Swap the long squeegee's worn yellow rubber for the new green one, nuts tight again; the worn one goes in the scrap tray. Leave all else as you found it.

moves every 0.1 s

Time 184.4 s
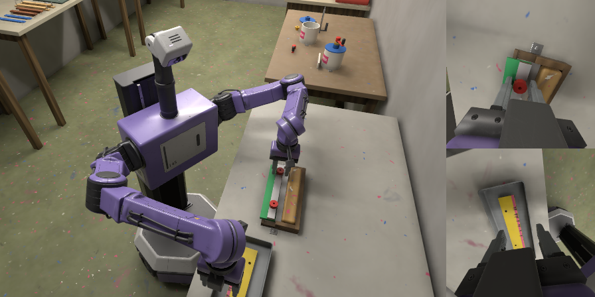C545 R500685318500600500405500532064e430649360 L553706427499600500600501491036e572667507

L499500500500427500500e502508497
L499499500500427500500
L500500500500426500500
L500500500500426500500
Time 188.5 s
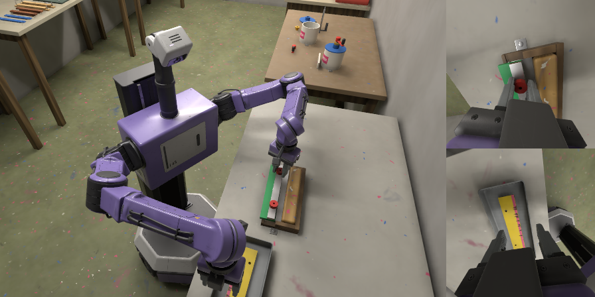C545 R500685318500600500405500532064e430649360 L553706427500600501572500430027e571665507

L499500499500569501500
L499500499500551501500
hold
L501500500500512500500
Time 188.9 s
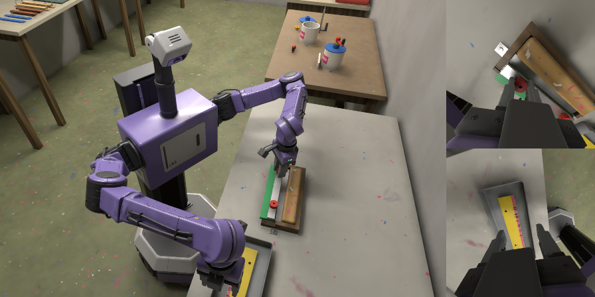C545 R500685318500600500405500532064e430649360 L553706426500600500527500404025e571664507

hold
hold
hold
L501500500500518500500
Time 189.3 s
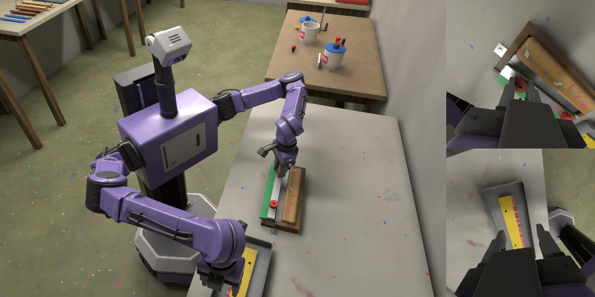C545 R500685318500600500405500532064e430649360 L552706426500600500525500403025e571664507

L502500500500532500500
L502500500500532500500
L502500499500521500500
hold
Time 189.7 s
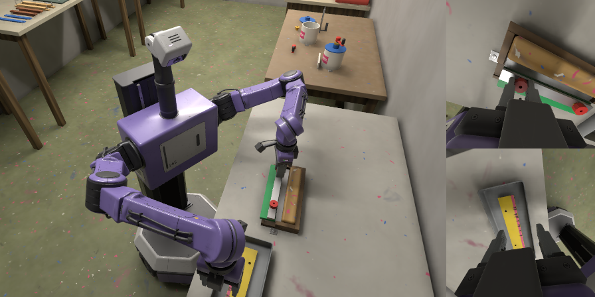C545 R500685318500600500405500532064e430649360 L553706427500600501497501400025e570663508

L501500499
hold
hold
L501500499500502500535
hold
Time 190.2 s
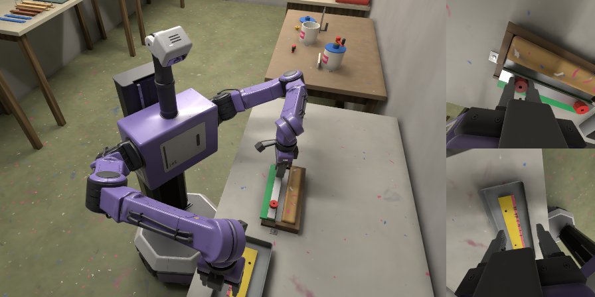C545 R500685318500600500405500532064e430649360 L553706427500600500495500400030e570663507

hold
hold
L500494501
L500485501
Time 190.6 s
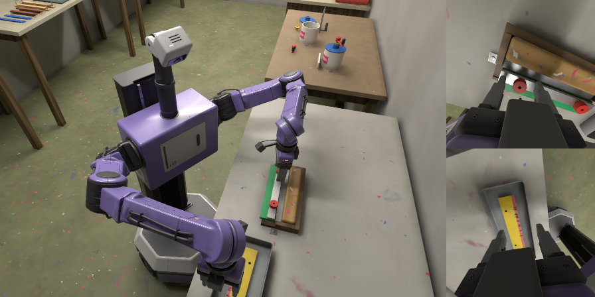C545 R500685318500600500405500532064e430649360 L553706426500600501494501400060e570663507

L500471500
L500458499
L499450499
L499446500
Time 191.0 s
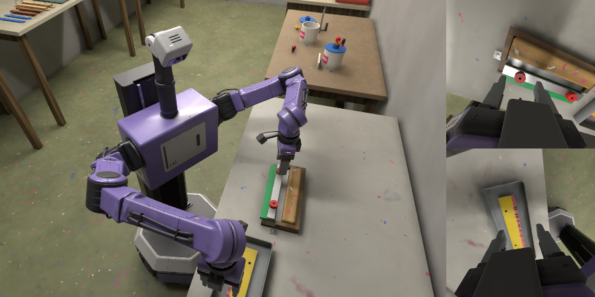C545 R500685318500600500405500532064e430649360 L553695426500600500494500400060e569658507

L499450500
L500457500
L500470500
hold
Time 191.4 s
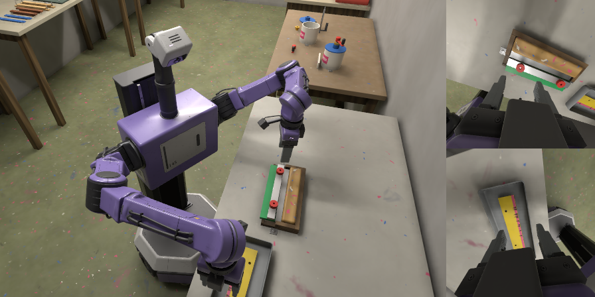C545 R500685318500600500405500532064e430649360 L553680426500600500494500400060e565651505

hold
hold
L500499500
hold
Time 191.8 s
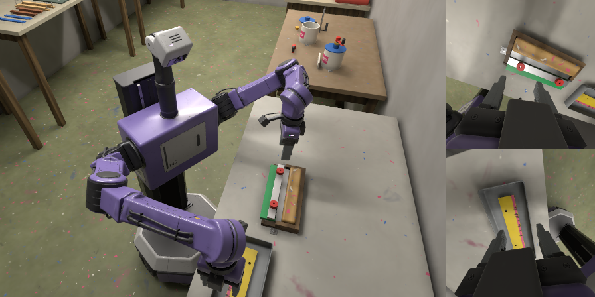C545 R500685318500600500405500532064e430649360 L553679426500600501494501400060e565650505

hold
hold
hold
hold
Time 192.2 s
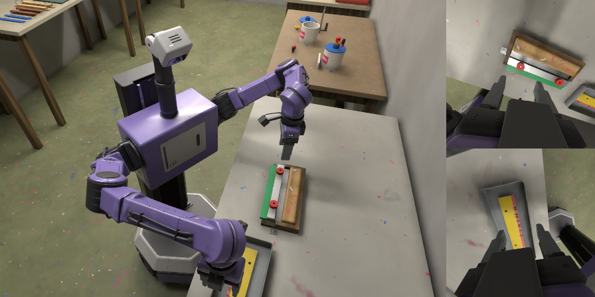C545 R500685318500600500405500532064e430649360 L553679426500600501494501400060e565650505

hold
hold
hold
hold
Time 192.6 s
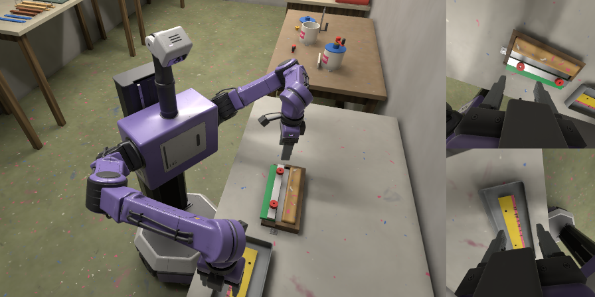C545 R500685318500600500405500532064e430649360 L553679426500600501494501400060e565650505

done
